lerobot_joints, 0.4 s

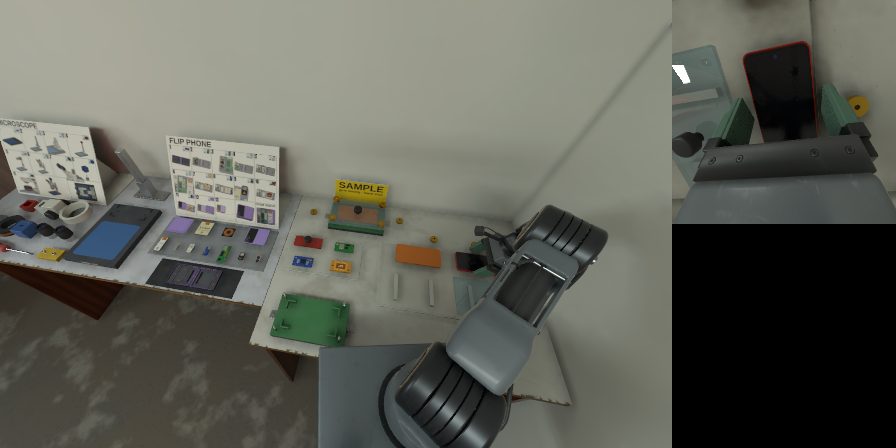R joints 47 65 71 25 62 40, 458 -322 835, 10 45 -89, 98 -22 -1, 85. Torso joints 560. Base. Camera 17 164 1583, 64 -2 -77, -4 -100 0
{"j1.pos": 46.9, "j2.pos": 65.4, "j3.pos": 71.2, "j4.pos": 25.1, "j5.pos": 62.2, "j6.pos": 40.4, "grip.pos": 90, "t1.pos": 560.0, "forward.pos": 0.0, "left.pos": 0.0, "turn_left.pos": 0.0}

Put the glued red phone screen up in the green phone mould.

{"j1.pos": 46.9, "j2.pos": 65.4, "j3.pos": 71.2, "j4.pos": 25.1, "j5.pos": 62.2, "j6.pos": 40.4, "grip.pos": 65, "t1.pos": 560.0, "forward.pos": 0.0, "left.pos": 0.0, "turn_left.pos": 0.0}
